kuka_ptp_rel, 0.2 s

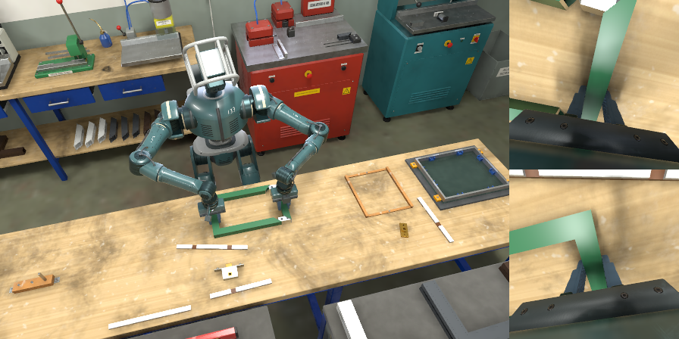R joints 98 28 -108 92 -84 75 63, 489 -111 916, 1 0 -100, -2 -100 0, 30. L joints 79 43 -83 94 83 -90 -131, 493 204 916, 0 -2 -100, 2 100 -2, 30. Torso joints 391. Base. Camera 1459 -77 2250, -67 11 -73, 22 97 -5

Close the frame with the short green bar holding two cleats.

R: GRIP(0.3)
L: PTP_REL {A1 0.06, A2 -0.86, A3 -0.10, A4 0.02, A5 -0.27, A6 -0.27, A7 0.88}
L: GRIP(0.0)
